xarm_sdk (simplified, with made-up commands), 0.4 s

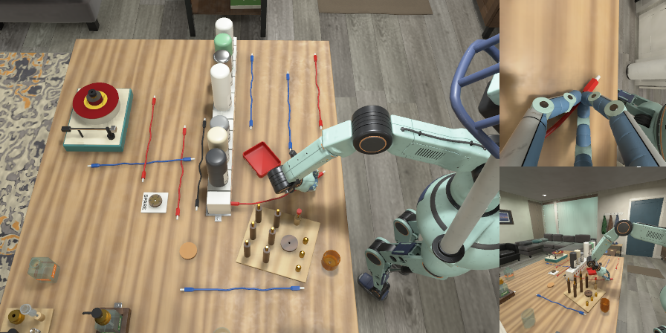R 387 239 24, -4 -67 -74, -89 -31 33, 1, tips 0 -10 148, 4 2 148, -8 6 149. Base. Camera -39 936 1469, 37 -34 -87, -68 -74 0
arm.set_servo_cartesian([386.8, 238.9, 24.1, 156.2, -35.8, -56.5])
arm.set_gripper_position(3)
arm.move_thumb(0.0, -10.1, 147.8)
arm.move_index(4.0, 2.0, 148.0)
arm.move_middle(-8.2, 6.2, 149.0)
base.move(0.0, 0.0, 0.0)

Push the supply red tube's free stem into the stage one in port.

arm.set_servo_cartesian([387.0, 239.1, 72.8, 156.2, -35.7, -56.5])
arm.set_gripper_position(143)
arm.move_thumb(0.0, 11.4, 134.8)
arm.move_index(-21.8, -12.8, 126.6)
arm.move_middle(20.7, -11.9, 126.2)
base.move(0.1, 0.1, 0.0)
